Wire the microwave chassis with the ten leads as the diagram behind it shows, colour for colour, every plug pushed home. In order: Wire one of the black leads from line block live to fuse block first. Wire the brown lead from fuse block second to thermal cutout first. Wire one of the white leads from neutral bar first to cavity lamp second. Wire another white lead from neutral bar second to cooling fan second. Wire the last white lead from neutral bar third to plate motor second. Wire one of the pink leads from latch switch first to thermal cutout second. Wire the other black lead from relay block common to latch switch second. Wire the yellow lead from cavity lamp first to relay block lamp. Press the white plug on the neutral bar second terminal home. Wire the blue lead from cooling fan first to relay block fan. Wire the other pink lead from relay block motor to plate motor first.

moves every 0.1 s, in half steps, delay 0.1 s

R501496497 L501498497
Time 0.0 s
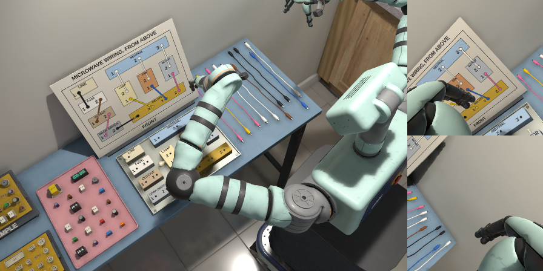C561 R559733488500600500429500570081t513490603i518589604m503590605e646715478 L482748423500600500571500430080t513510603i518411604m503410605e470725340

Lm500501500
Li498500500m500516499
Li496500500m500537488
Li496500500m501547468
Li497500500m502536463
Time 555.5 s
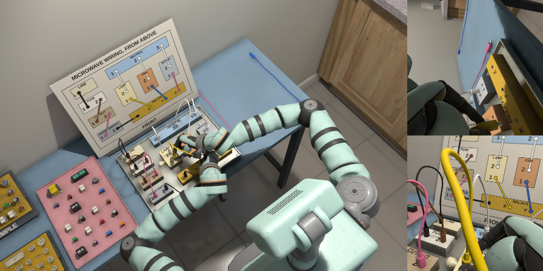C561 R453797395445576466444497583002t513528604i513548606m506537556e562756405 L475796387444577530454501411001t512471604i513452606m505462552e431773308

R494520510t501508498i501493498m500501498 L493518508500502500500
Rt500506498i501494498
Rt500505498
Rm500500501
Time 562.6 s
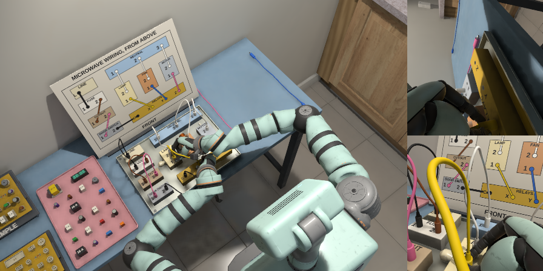C561 R451803396446577466444498583003t513528604i513551605m505536562e561759404 L473805389446578531453502412001t514472604i515453606m505462552e432777306

Rt500502499i500498499
Rt501506498i501494498m500500499
Rt501510496i501490496m500500497
hold
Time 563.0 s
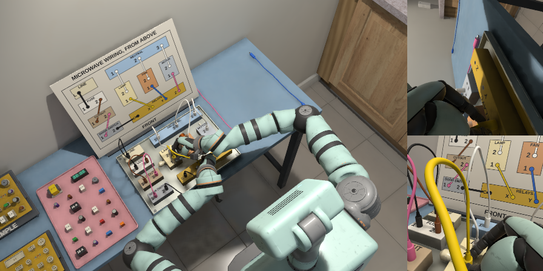C561 R451803396446577466444498583001t513529604i513550605m505537562e561759404 L473805389446578531453502412002t514472604i516453605m505462552e432777306

Rt501510497i502490497m500500497
Rm500500497
hold
Ri501490496m500500497
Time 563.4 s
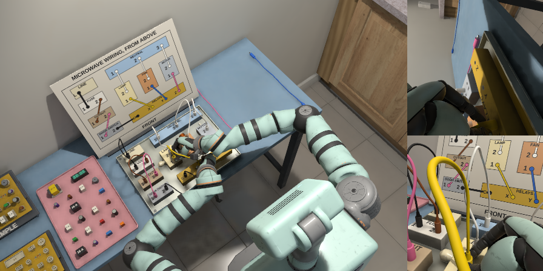C561 R451803396446577466444498583001t513530604i514549605m505537558e561759404 L473805389446578531453502412002t514472604i516453605m505462552e432777306

hold
Rt501512496i501488495m500500498
R502500499t502519492i503482492m500500498
Rt502520492m500500498
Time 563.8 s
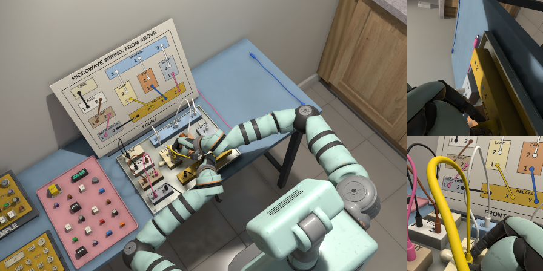C561 R451803396446577466444498583001t513530604i513549605m505537555e561759404 L473805389446578531453502412002t514472604i516453605m505462552e432777306

R502502499i502481491m500501498
R502502499i498481491
R503504501
Rt503519493
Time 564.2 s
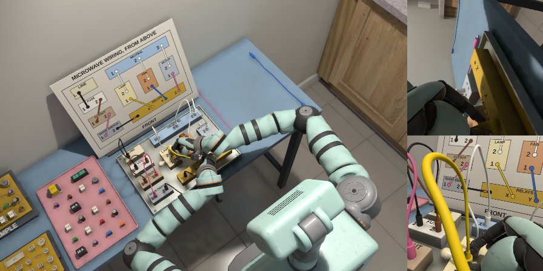C561 R451804396446577466444498583000t513531604i517548605m505538553e561760404 L473805389446578531453502412002t515472604i516453605m505462552e432777306

R502506499
L502502499
hold
Lt503485495
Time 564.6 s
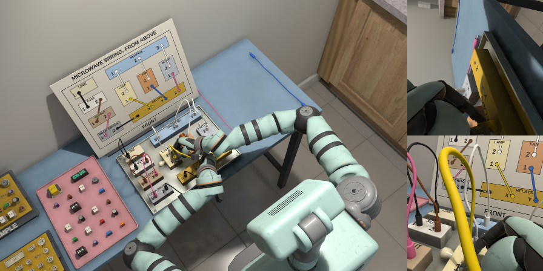C561 R452804396445576466444497583000t513531604i516549605m505538553e561760404 L473805389446578531453502412001t516472604i515453605m505462552e432777306

Rt504519492
R500506500
R500510500
R502512499
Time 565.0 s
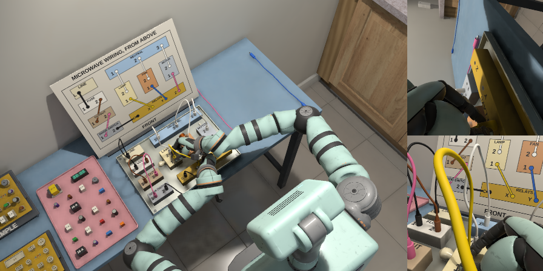C561 R451804396445576466444497583000t515531604i516549605m505538553e561760404 L474805389446578531453502412001t516472604i515453605m505462552e432777306

R502512499
R502512499
R502514499
hold
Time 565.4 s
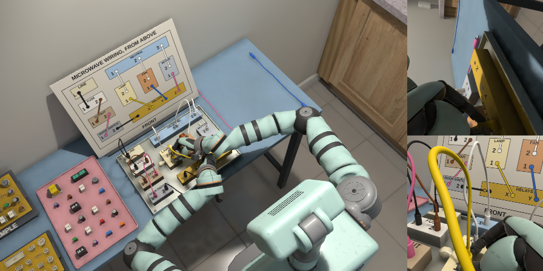C561 R451805397445576466444497583000t517531604i516549605m505538553e561761404 L474805389446578531453502412001t516472604i515453605m505462552e432777306

Rt499518492
hold
hold
Rt498518493i502480491
hold
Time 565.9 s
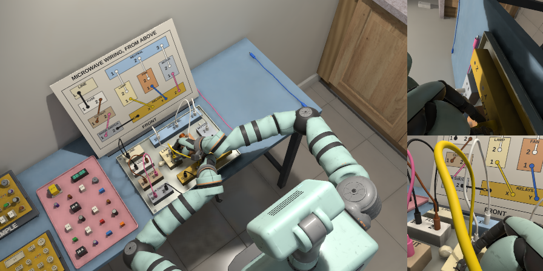C561 R451805397445576466444497583000t518531604i515549605m505538553e561761404 L474805389446578531453502412001t516472604i515453605m505462552e432777306

hold
Rt497518492 Lt502485495i500513495
L502502499
hold
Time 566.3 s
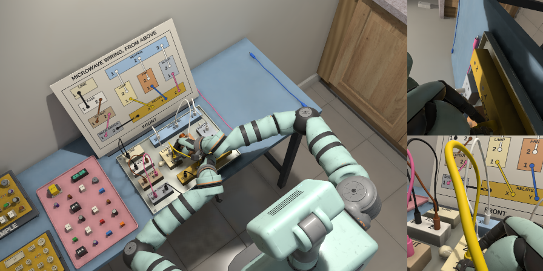C561 R451806397445576466444497583000t517531604i513549605m505538553e561761404 L474805389446578531453502412001t516472604i514453605m505462552e432777306

hold
hold
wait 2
Rt496518493i504480491
hold
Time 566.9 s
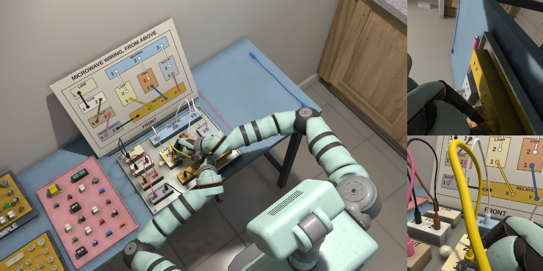C561 R451806397445576466444497583000t517531604i513549605m505538553e561761404 L474805389446578531453502412001t515472604i513453605m505462552e432777306

hold
Lt501485495
hold
R502506499
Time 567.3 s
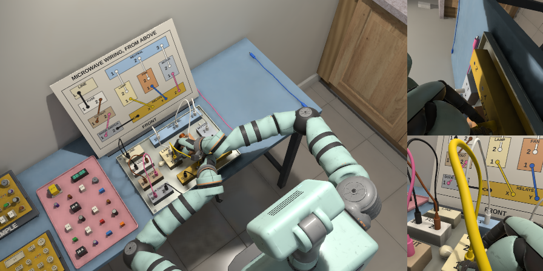C561 R451806396445576466444497583000t516531604i513549605m505538553e561761404 L474805389446578531453502412001t515472604i513453605m505462552e432777306

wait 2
Lt502486495i502512495
Lt501493498i501506498
Rt496519492i504479490 Lt500501500i500499500
hold
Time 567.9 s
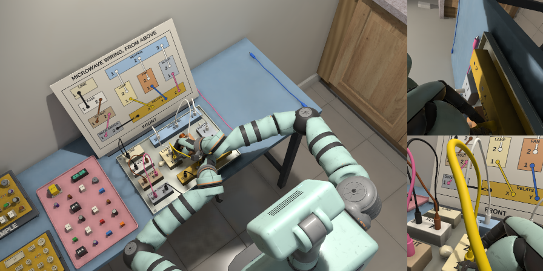C561 R451806396445576466444497583000t515531604i513549605m505538553e561761404 L474805389446578531453502412002t515472604i513453605m505462552e432777306

Lt500501500i500498500
Lt500502500
Lt500503500i499497500
Lt499506500i499493500m500500502
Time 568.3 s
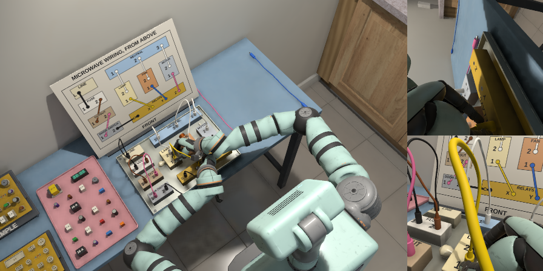C561 R451806396445576466444498583000t514531604i514549605m505538553e561761404 L474805389446578531453502412005t514474605i513451606m505462552e432777306

Lt499504500m500501506
Lt499501500m500501504
Lm500501506
Lm500499503
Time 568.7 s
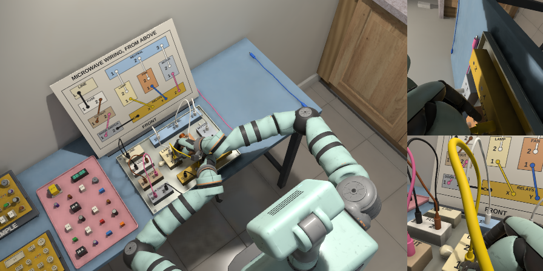C561 R451806396445576466444498583000t514531604i514549605m505538553e561761404 L474805389446578531453502412012t513479605i513444606m505463557e432777306

Lm500499503
Lm500500502
Lm500500502
hold
Lm500500501
Lm500500501
L510498494
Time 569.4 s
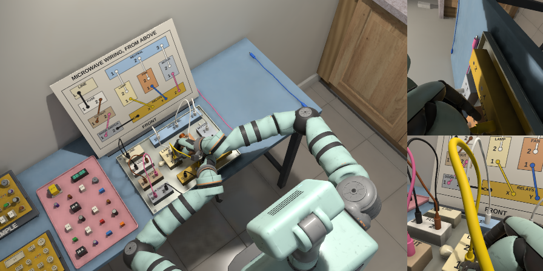C561 R451806396445576466444498583000t514531604i514549605m505538553e561761404 L474805389446578531453502412012t513478605i512444606m506463561e432777306

L524498486
L532498480
L535496476
L537494472
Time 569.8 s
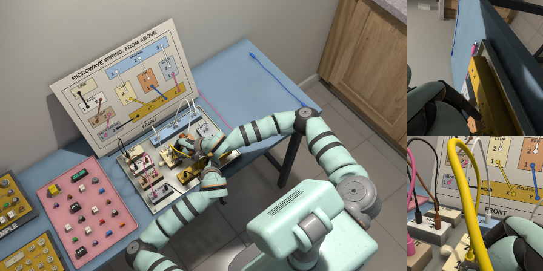C561 R451806396445576466444498583000t514531604i514549605m505538553e561761404 L478806386446578531453502412012t513478605i512444606m506463562e434779307

L538492469
L527492475
hold
hold
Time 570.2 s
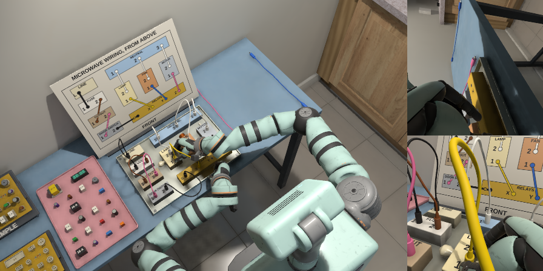C561 R451806396445576466444498583000t514531604i514549605m505538553e561761404 L485804380446578531453503412012t513478605i512444606m506463562e437783308

hold
L502498499
R503506501t496518492
R502508499
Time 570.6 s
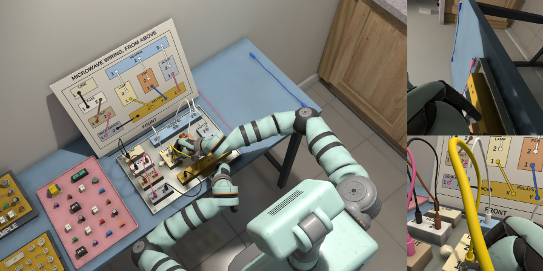C561 R451806396445576466444498583000t514531604i514549605m505538553e561761404 L485804380446578531453502412012t513478605i512444606m506463562e437783308

R502510499
R500512500
R500514500t497518493i503480491
hold
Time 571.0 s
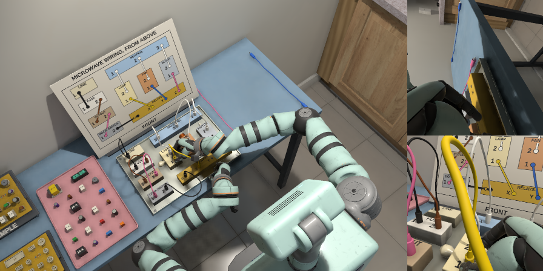C561 R451806396445576466444497583000t513530604i514548605m505538553e561762404 L485804380446578531453502412012t513478605i512444606m506463562e437783308

hold
hold
R502506499
R504504500t498514495i502486494
R504504500t499505498i500495498
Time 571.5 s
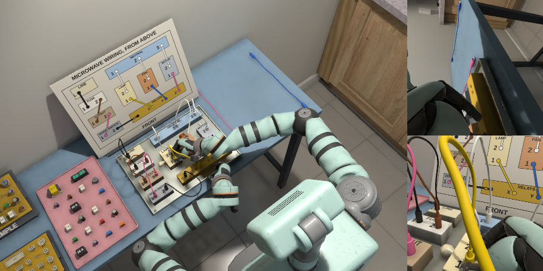C561 R451806396445576466444498583000t513530604i515548605m505538553e560762404 L485804380446579531453502412012t513478605i512444606m506463562e437783308

Rt500499500i499500500
Rt500498500i498501500
Rt500498500i499501500
hold
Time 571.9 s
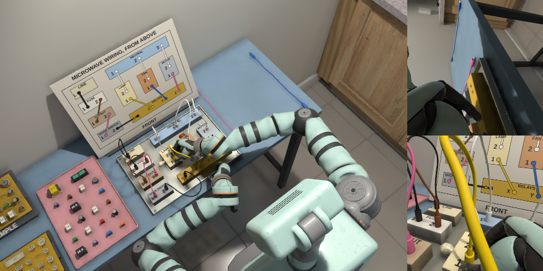C561 R451807396446576466444498583003t514529604i514550605m505538553e561762404 L485804380446579531453502412012t513478605i512444606m506463562e437783308

R504496500i500500499e498492501
R512476505t499499500e507478508 L501494497
R520454512t500498500i501501499e519466512 L502490496
R523434512t500495500i500504500m500499503e522454515 L506478494
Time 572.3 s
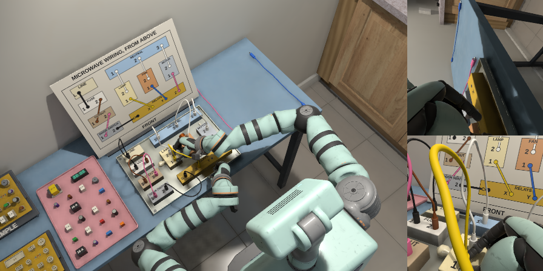C561 R453804397446577466445498583004t513527604i514551604m505538553e562760405 L485804380446579531453502412012t513478605i512444606m506463562e437783308

R522422511i499505501m500499506e521446513 L508464491
R521420509m500498506e520444512 L507458489499500498500
R518422511502498499500m500500505e518442508 L507456489495502496500
R515430510502496499500i499501500m500500502 L509456488492504493500
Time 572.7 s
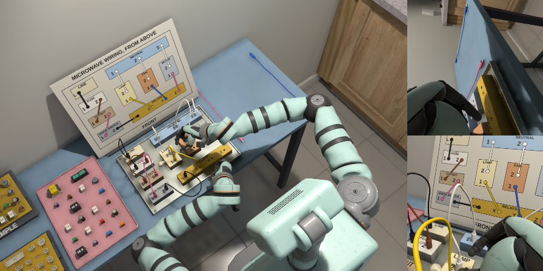C561 R458788400445577466445497583010t513523604i514555605m505536559e567749408 L487797379447579530453502412012t513478605i512444606m506463562e437781310

R513438511501494497500m500500502 L509454488489506488500
R513450511501492497500m500500502 L507458489486508483500
R510460510502492496500 L506464490483510482500
R509470511502490496500 L506466490481512479500
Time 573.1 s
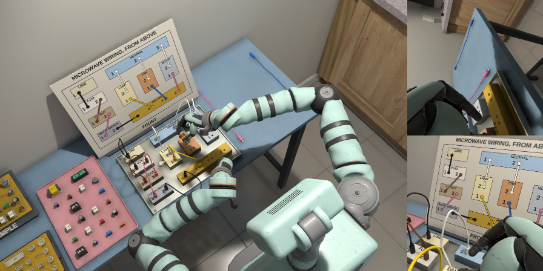C561 R461776403448578465441497580011t513523604i513556605m505536561e571738408 L489788376457587525448499415012t513478605i512444606m506463562e436775312

R509478511502490496500 L506470490479512475500
R509480511502490496500 L507470492476512474500
R510480513502490496500 L505472493476512474500
R509480511504490495500 L505472493476514474500
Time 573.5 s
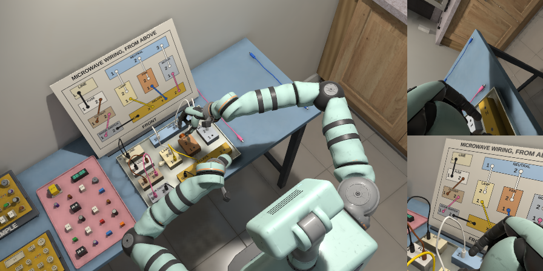C561 R463771406454580462435498576011t513523604i513556605m505536562e573734408 L490782374476596512440495420012t513478605i512444606m506463562e433769313

R509480511504490495500 L507472492477514476500
R509480511502490496500 L507472492479512475500
R509480511502488496500 L507472492478512473500
R509480511502488496500 L507474492476514474500
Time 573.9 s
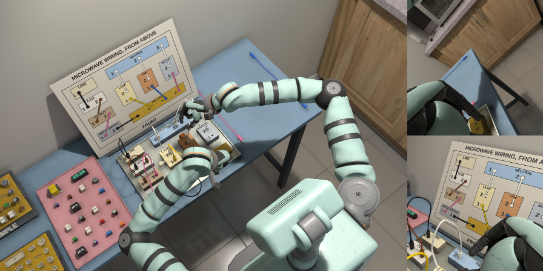C561 R464767409459582461429498570011t513523604i513556605m505536562e574732408 L492776372495600497431494428012t513478605i512444606m506463562e431765313

R509482511502490496500 L505474493477514476500e507498508
R509480511502490496500 L505474493479512475500
R509480511504490495500 L507474492478512473500
R509480511504490495500 L507474492477514476500
